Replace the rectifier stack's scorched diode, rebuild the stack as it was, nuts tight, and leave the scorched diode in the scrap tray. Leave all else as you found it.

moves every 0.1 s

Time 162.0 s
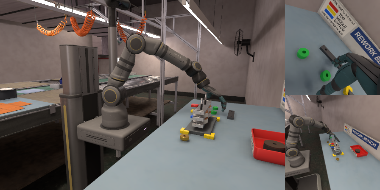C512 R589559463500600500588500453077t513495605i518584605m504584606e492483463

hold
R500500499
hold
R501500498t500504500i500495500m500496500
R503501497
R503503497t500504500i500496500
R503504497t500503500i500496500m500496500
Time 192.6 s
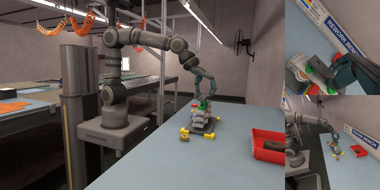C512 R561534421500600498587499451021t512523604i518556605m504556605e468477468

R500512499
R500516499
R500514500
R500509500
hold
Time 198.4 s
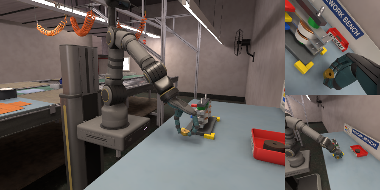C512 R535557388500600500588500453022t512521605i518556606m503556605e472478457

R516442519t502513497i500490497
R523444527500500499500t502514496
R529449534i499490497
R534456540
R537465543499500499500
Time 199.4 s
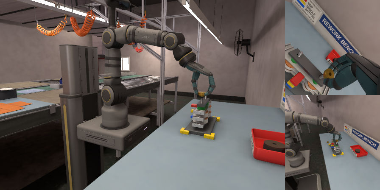C512 R555530411502600499588498453021t512522604i518556605m503555605e467477466

R501501501
hold
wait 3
R500500499
R499501499
R499503499
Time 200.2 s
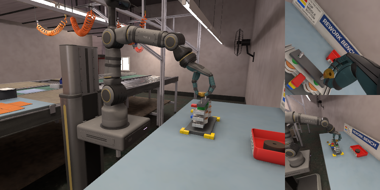C512 R555531411502600499588498453021t512522604i518556605m503555605e467477466

R499505499
R500506499
R500507499
R500507499
R500508500
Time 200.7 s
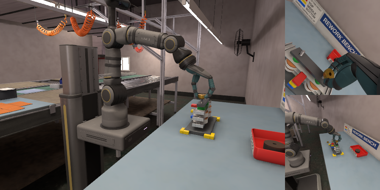C512 R555533411502600499588498453021t512522604i518557605m503555605e467477466

R500508500
R500507500
R500506499
hold
R500502499
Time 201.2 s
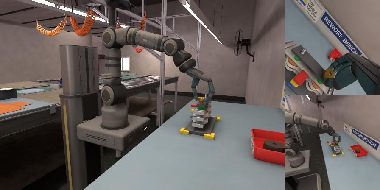C512 R555536411502600499588498453021t512522604i518557605m503555605e467477466

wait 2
Rt501506499i499494499m500498500
R501500499t500499500i500499500m500499500
R502500498i500501500m500501500
R503500498t500499500i500501500m500502500
R504500498t500499500i500502500m500503500
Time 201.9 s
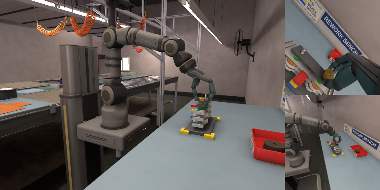C512 R556536411502600499588498453026t512519605i518558606m503557605e467477466

R505500497t500498500i500503500m500503500
R506499497500500501500t500493500i500508500m500508500
R508499497501500502500t501491499i500508499m500509500
R514499502t501493499
R520500507t501495499i500503500
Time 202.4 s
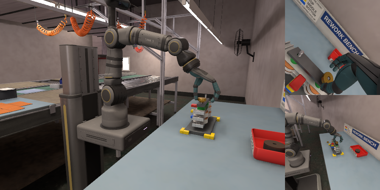C512 R559536410500600500588500453047t512508604i518567605m503567605e470477464

R525500504t501498500
R526500496t501502500
R520500484t500503500
R511500476t499506500
R497500473t497507501
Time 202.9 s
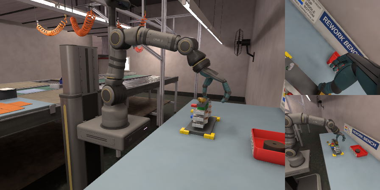C512 R566536409500600500588500453049t518506604i518568605m503567605e476478459

R484500474t494507501
R474501485t492504500
R471501499t492499500
R478501515t495496500
R489500524t499496500
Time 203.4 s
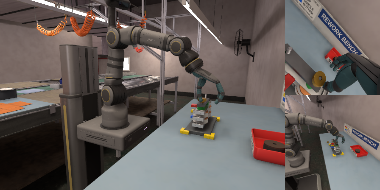C512 R558536405500600500588500453041t509514604i518568605m503567605e473477461

R504500525t502496500
R516500521t504497500
R524500511t507499501
R528500498t508503501
R522500485t506508500
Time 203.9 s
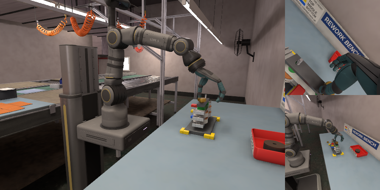C512 R564536411500600500588500453051t515504605i518568605m503567605e473477462

R513501475t503510500
R498501472t499510500
R486500475t496507500
R476501486t494503500
R472501499t493499500
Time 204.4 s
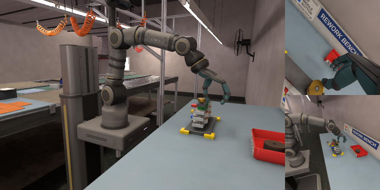C512 R562536403500600500588500453036t516519604i518568605m503567605e476478458

R478501514t494496500
R488501523t496492500
R503500526t500490500
R515500522t503491501
R524500511t507495501
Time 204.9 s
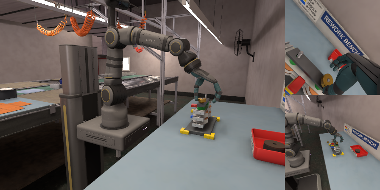C512 R560536411500600500588500453050t506505604i518568605m503567605e471477463

R528500499t509501501
R522501485t508506501
R513500475t504509500
R498500472t500511500
R486500474t496510500
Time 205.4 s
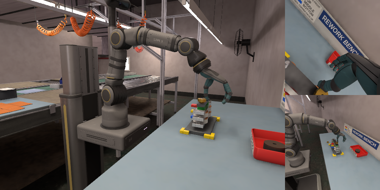C512 R566536405500600500588500453043t521512604i518568605m503567605e477478458

R476501485t493506500
R472501499t491500500
R478501514t492496500
R488501524t495492500
R503501526t499490501
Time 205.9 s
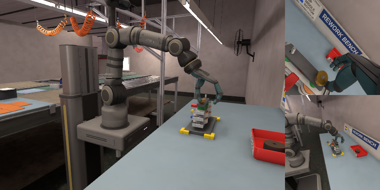C512 R558536407500600500588500453039t506516603i518568605m503567605e472477462

R515501522t503491501
R524500511t507495501
R527500499t509501501
R523500485t508506501
R514500475t505510500
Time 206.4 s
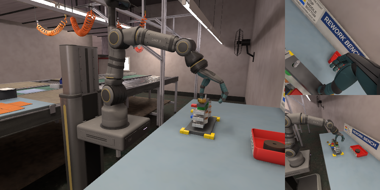C512 R566536410500600500588501453053t517503604i518568605m503567605e475478460

R499500472t500512500
R485500474t496510500
R475501485t493506500
R472501499t492501500
R478501514t493496500
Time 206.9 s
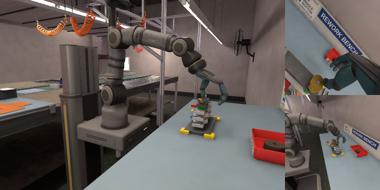C512 R560537403500600500588500453035t513520604i518568605m503567605e474478459

R486501523t495492500
R491501523t498490501
R491500518500496500500t502491501
R493500510500480500500t505494501
R495500503500461501500t504498500
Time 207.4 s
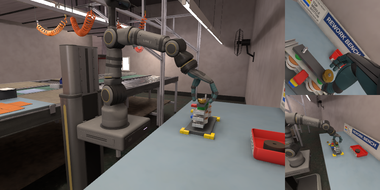C512 R556537411500600500592500461046t510509604i518568605m503567605e469477465

R498500500500444501500t503501500
R500500499500433500500
R501499499500428499500e532512456
R501499498501426498500
R501499498501441498500
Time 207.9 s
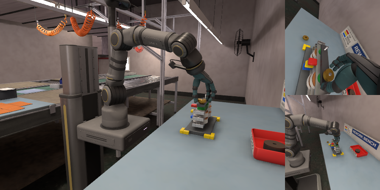C512 R556537411499600499588501548045t513510604i518568605m503567605e478480452

R499499498501463499500
hold
R499500500
R500500500500499500500
hold
R499500504
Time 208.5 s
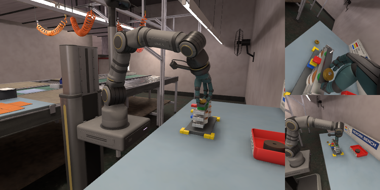C512 R555537411500600500574500567045t513510604i518568605m503567605e483483445

R496501516
R495501528
R503500535
R512500532
R518500518
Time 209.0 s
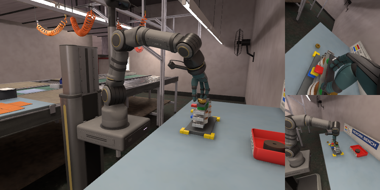C512 R555537419500600500575500567045t513510604i518568605m503567605e480480451

R520500503
R522500494
R524500488
R521500481
R513500474t496500500
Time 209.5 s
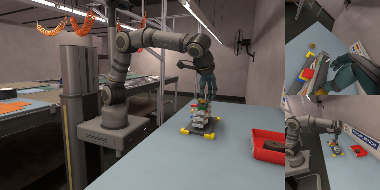C512 R564537419500600500575500567043t516512604i518568605m503567605e485483446

R499501471t495499500
R485501475t495497500
R476501486t497495500
R472500496t499493500
R475499499t502494500
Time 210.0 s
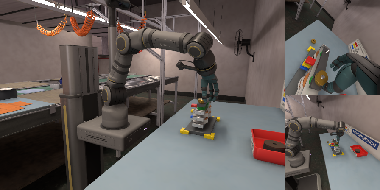C512 R560537412500600500575500567044t508511604i518568605m503567605e485484444

R482499497t504496500
R490499495t504500501
R495500496t502502500
hold
hold
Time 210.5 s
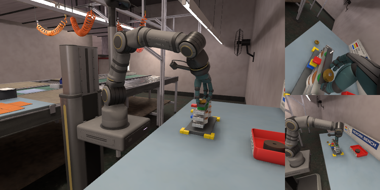C512 R556537411500600500575500567045t512510604i518568605m503567605e482483445

Rt500501500
Rt500501500i500499500m500499500
R501500499t500505500i500495500m500495500
R501501499t500505500
Rt500505500i500495500m500495500
Rt500504500i500495500m500495500
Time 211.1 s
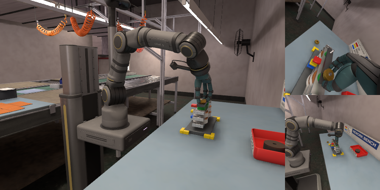C512 R556537411500600500575500567034t513516604i518563605m503562605e482483445

Rt500504500i500494500m500495500
R500500499t500504500i500494500m500495500
Rt500504500i500494500m500495500
Rt500504500i500494500m500495500
Rt500499500i500499499m500495500
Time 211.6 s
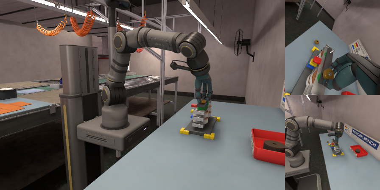C512 R556537411500600500575500567024t513519605i518556606m503554605e483483445

Rt500501500i499497499m500499500
Rt501512497i499490497m501497498
Rt502521494i499485495m501495497
hold
Rm500495498
Ri499486496
hold
R500500499500504500500
R500500499500516500500
R500500499500529500500
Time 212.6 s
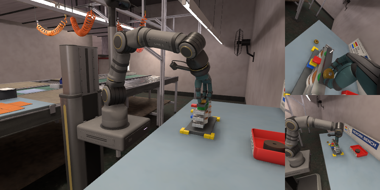C512 R556537411500600500577500564021t512521604i518556606m503554605e482482446

R500499499500539500500
R500499499500543500500
R500500499500544500500
R500500499500544500500
R499500499500544500500
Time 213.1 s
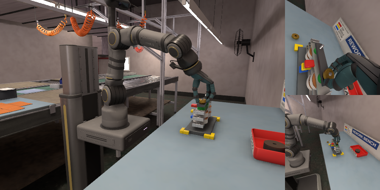C512 R556537411500600500599500513021t512521604i518555606m503554605e474478457

R500500499500544500500
R500499499500544499500
R500499499500544499500t504520494i499484495m500494498
R500499500500544499500t504521494
R500500500500545500500t505521494
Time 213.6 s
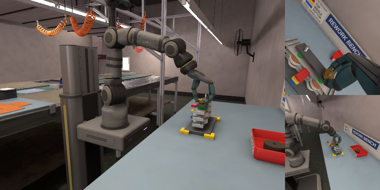C512 R555537411500600500589500455021t511521604i518555606m503554605e469477466

R500500500500545500500t505523493i499483494m500493498
R500500499500545500500t506525491i499481493m501492497
R500500499500545500500t507525491
R500500499500545500500t508525491m501491496
R500500500500546500500t509525491
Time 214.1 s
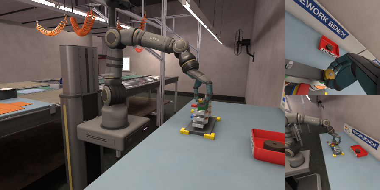C512 R555537411500600500549501413020t509522604i520554606m504554605e471477466

R500500500500546500500
R500500500500546500500t510526490
R500500500500542500500
R500500500500530500500t512526490
hold
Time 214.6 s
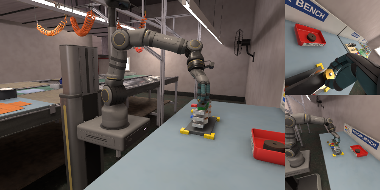C512 R555537411501600500494500400020t508522604i520554606m504555605e479479458

hold
Rt514526490
hold
Rt514524491i497483493
Rt506511498i498492498m500496499
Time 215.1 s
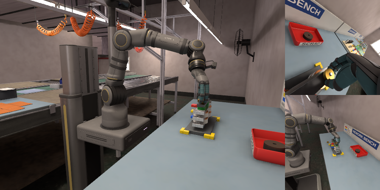C512 R555537411500600500489500401020t508521604i520554606m504555605e480479457

R500501500t499500500i500501500m500501500
Rt500499500
Rt500499500i500502500m500502500
Rt501498500i500502500m500502500
Rt501496500i500503500m500503500
R500497499t503491500i499510499m500509500
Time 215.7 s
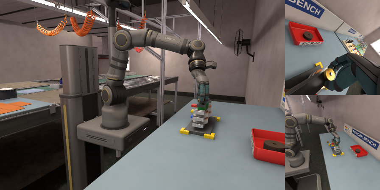C512 R555538411500600500488500401027t507518604i521558606m504559605e480479457

R500492499t504491500i498511499m500510500
R500484499t504494501
R500477499i498503500m499503500
R503472506500495500500
R508470515500489500500
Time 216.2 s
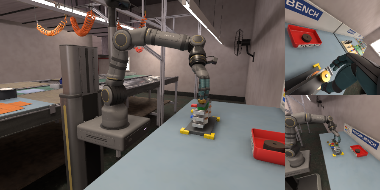C512 R555532411500600500489500401046t512510605i518568605m503568605e480479458

R515475530500479500500t501501500
R520484543500471500500
R522495552500465500500
R521504558500461500500
R518512560500460500500
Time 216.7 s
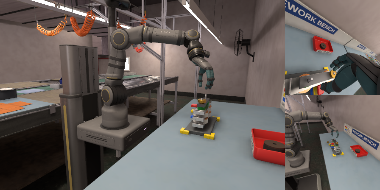C512 R563526427500600500526500403045t513510605i518568605m503568605e476478464

R515518560500460500500
R512525560500461500500
R509531558500462500500
R506538555501465500500
R503543550501468500500
